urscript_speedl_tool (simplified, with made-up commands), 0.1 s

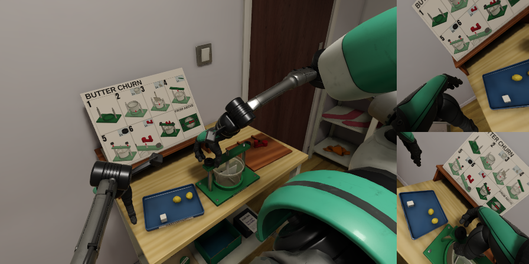R -2 453 558, 0 100 0, -75 0 66, 45, tips 14 17 124, 23 77 125, 6 77 125, -10 41 66, -21 40 59. L -240 476 412, 0 100 0, 60 0 -80, 96, tips 15 12 123, 21 -106 124, 4 -106 125, -13 -107 122, -28 -104 102. Base. Camera 601, -4 52 85, 100 8 0

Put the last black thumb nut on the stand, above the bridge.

right: speedl(in_tool([-0.001, -0.006, 0.000, -0.01, 0.01, -1.67]), a=5)
right: rq_move(134)
right: set_thumb([0.000, 0.000, 0.000])
right: set_index([0.000, 0.000, 0.000])
right: set_middle([0.000, 0.000, 0.000])
right: set_ring([0.000, 0.000, 0.000])
right: set_little([0.000, 0.000, 0.000])
left: speedl(in_tool([0.000, 0.000, 0.000, 0.00, 0.00, 0.00]), a=5)
left: rq_move(0)
left: set_thumb([0.000, 0.000, 0.000])
left: set_index([0.000, 0.000, 0.000])
left: set_middle([0.000, 0.000, 0.000])
left: set_ring([0.000, 0.000, 0.000])
left: set_little([0.000, 0.000, 0.000])
set_base([0.000, 0.000, 0.00])
